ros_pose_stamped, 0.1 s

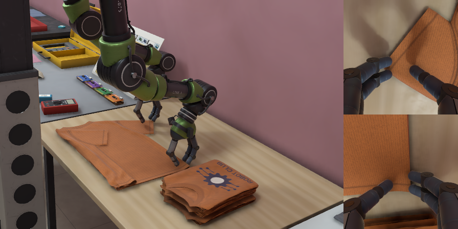R 387 -183 28, 4 0 -100, 100 1 4, 23, tips 0 -21 145, 12 20 147, -12 19 146. L 473 161 28, 3 0 -100, -100 -1 -3, 26, tips 0 22 146, 12 -22 147, -12 -20 146. Base. Camera -462 -1243 770, 55 74 -39, 81 -58 6
right_pose: {position: {x: 0.3874, y: -0.1835, z: 0.0281}, orientation: {x: 0.705, y: 0.709, z: 0.013, w: 0.016}}
right_gripper: {position: 0.0231}
right_thumb: {thumb_x: 0.0000, thumb_y: -0.0206, thumb_z: 0.1454}
right_index: {index_x: 0.0115, index_y: 0.0198, index_z: 0.1468}
right_middle: {middle_x: -0.0115, middle_y: 0.0194, middle_z: 0.1461}
left_pose: {position: {x: 0.4733, y: 0.1610, z: 0.0284}, orientation: {x: -0.709, y: 0.705, z: -0.012, w: 0.011}}
left_gripper: {position: 0.0262}
left_thumb: {thumb_x: 0.0000, thumb_y: 0.0222, thumb_z: 0.1456}
left_index: {index_x: 0.0115, index_y: -0.0217, index_z: 0.1468}
left_middle: {middle_x: -0.0115, middle_y: -0.0204, middle_z: 0.1461}
base: {forward: 0.0000, left: 0.0000, turn_left: 0.000}

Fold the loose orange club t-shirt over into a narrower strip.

right_pose: {position: {x: 0.3861, y: -0.1843, z: 0.0215}, orientation: {x: 0.705, y: 0.709, z: 0.008, w: 0.008}}
right_gripper: {position: 0.0235}
right_thumb: {thumb_x: 0.0000, thumb_y: -0.0208, thumb_z: 0.1454}
right_index: {index_x: 0.0115, index_y: 0.0200, index_z: 0.1460}
right_middle: {middle_x: -0.0115, middle_y: 0.0197, middle_z: 0.1462}
left_pose: {position: {x: 0.4723, y: 0.1613, z: 0.0206}, orientation: {x: -0.709, y: 0.705, z: -0.008, w: 0.008}}
left_gripper: {position: 0.0259}
left_thumb: {thumb_x: 0.0000, thumb_y: 0.0227, thumb_z: 0.1455}
left_index: {index_x: 0.0115, index_y: -0.0212, index_z: 0.1460}
left_middle: {middle_x: -0.0115, middle_y: -0.0207, middle_z: 0.1462}
base: {forward: -0.0001, left: -0.0001, turn_left: 0.000}
